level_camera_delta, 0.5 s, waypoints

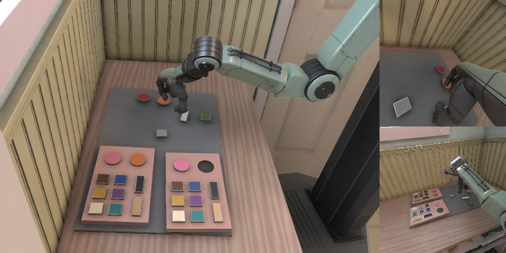R 1 651 845, 2 100 -3, -57 4 82, 31, tips 21 22 131, 21 91 132, 8 52 89, -14 49 79. Camera 706, 6 65 75, 100 -9 0

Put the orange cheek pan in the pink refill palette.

R477518573503525502501t500500500i500501500m500500500r500500500
